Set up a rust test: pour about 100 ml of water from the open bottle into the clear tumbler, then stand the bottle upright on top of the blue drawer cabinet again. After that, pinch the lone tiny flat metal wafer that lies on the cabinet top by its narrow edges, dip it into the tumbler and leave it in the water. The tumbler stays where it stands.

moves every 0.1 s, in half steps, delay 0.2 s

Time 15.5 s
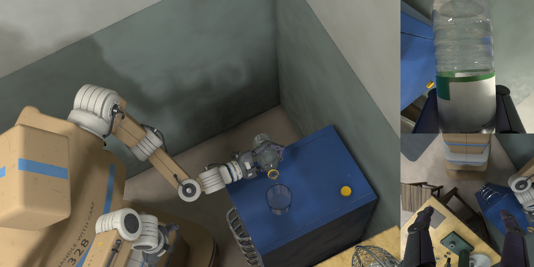C566 R416871327500600500535500594126t500426646i500574647e392786280 L493930414590515541489417554000t500509643i500498637e393897414

L497504502520500506500
L498502501512500504500
L498500501507498503500
hold
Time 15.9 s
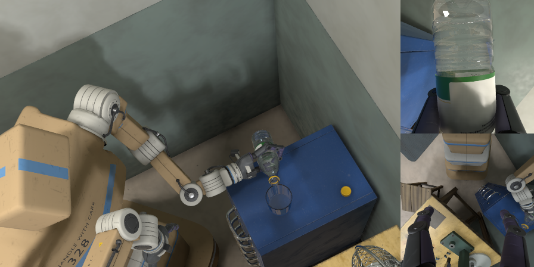C566 R416871327500600500535500594126t500426646i500574647e392786280 L493932414589512543492409541000t500509643i500498637e394897412

hold
hold
hold
hold
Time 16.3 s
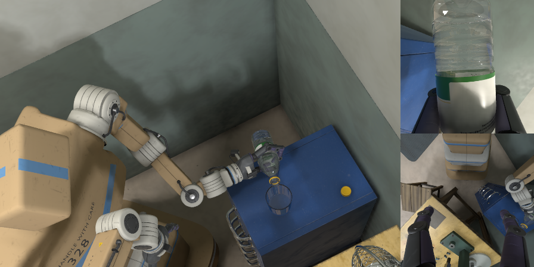C566 R416871327500600500535500594126t500426646i500574647e392786280 L493932414589511544492409540000t500509643i500498637e395897411

L499496498
hold
hold
hold
